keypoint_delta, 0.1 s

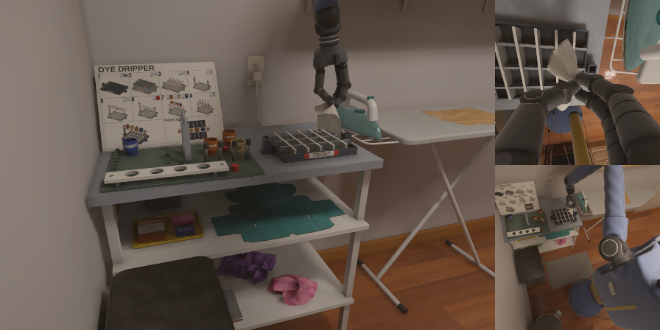R 283 240 1108, 17 98 4, 94 -18 29, 0, tips 0 -8 176, 15 5 178, -15 6 178. Base. Camera 402, 0 39 92, 100 0 0

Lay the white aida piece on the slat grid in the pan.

R491516498493501498493502498t500526485i500481490m500478489
